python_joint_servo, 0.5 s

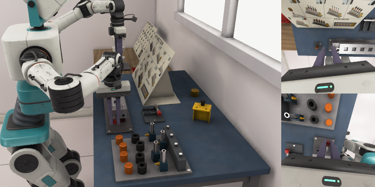R joints 96 76 -93 135 93 -91 156, 317 -291 52, 0 0 -100, -99 13 0, 17. L joints 112 29 -91 97 -69 97 -108, 429 100 189, 0 0 -100, 3 -100 0, 26. Torso joints 330. Base. Camera 142 -1243 627, 26 87 -43, 96 -29 -1
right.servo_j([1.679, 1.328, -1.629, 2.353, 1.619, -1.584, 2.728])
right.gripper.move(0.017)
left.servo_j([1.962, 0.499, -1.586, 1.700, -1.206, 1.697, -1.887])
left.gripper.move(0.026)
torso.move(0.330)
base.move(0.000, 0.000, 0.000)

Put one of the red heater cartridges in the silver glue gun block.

right.servo_j([1.690, 1.221, -1.643, 2.352, 1.625, -1.565, 2.834])
right.gripper.move(0.000)
